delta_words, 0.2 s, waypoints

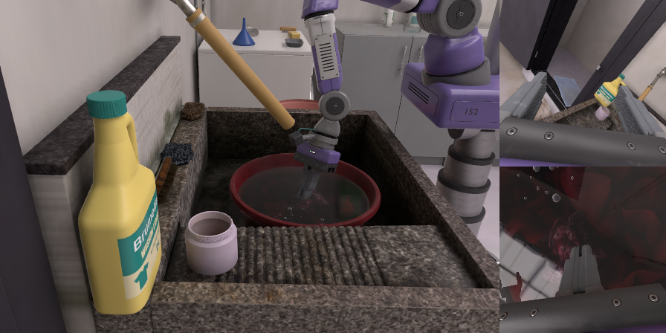R 145 512 865, -26 94 -23, -72 -2 70, 2. L 591 23 616, -75 7 -65, -64 -33 70, 94. Camera 612, 1 45 89, 100 -2 0

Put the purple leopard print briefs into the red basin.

R right 1 down 7 tipaway 0 close 1 L right 0
